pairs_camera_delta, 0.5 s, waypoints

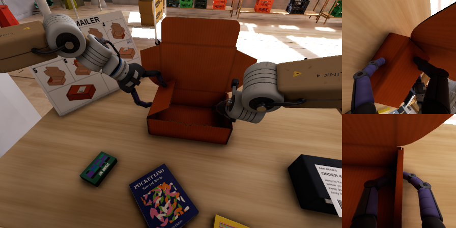R 198 -16 614, 11 0 99, 99 10 -11, 5, tips 0 -11 145, 0 10 146. L -51 -70 583, 59 34 73, 58 -81 -10, 65, tips 0 41 145, 0 -40 146. Base. Head 9 44. Camera 447, 0 -72 -70

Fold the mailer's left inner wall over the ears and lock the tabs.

R: position x=+1 y=+0 z=+0 rotation rx=+0.0 ry=-0.1 rz=+0.1 grip=-5 thumb thumb_x=+0 thumb_y=+8 thumb_z=-4 index index_x=+0 index_y=-10 index_z=-4 | L: position x=+13 y=+13 z=+10 rotation rx=+3.3 ry=-16.3 rz=+17.0 grip=+1 thumb thumb_x=+0 thumb_y=+0 thumb_z=+1 index index_x=+0 index_y=+0 index_z=+0 | base forward=+0 left=+0 turn_left=+0.0
